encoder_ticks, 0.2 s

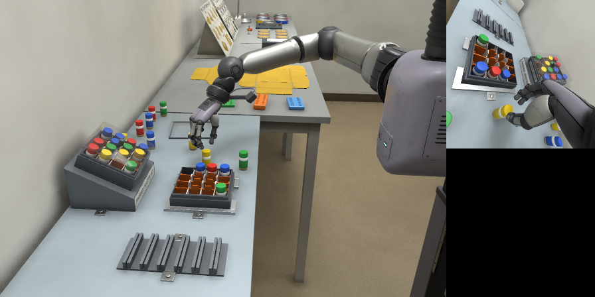R joints 100 72 71 102 -76 -45 -22, 506 -223 77, 0 1 -100, 71 70 0, 25, tips 12 21 104, 20 58 105, 6 58 105, -9 34 55. Torso joints 719. Base. Camera 367 752 533, 8 -90 -43, -100 -9 0
3190,2870,2853,3212,1189,1537,1801,25,12,21,104,20,58,105,6,58,105,-9,34,55,719,0,0,2048

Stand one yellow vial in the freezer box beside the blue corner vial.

3184,2868,2849,3209,1188,1546,1797,25,12,21,104,20,58,105,6,58,105,-9,34,55,719,0,0,2048
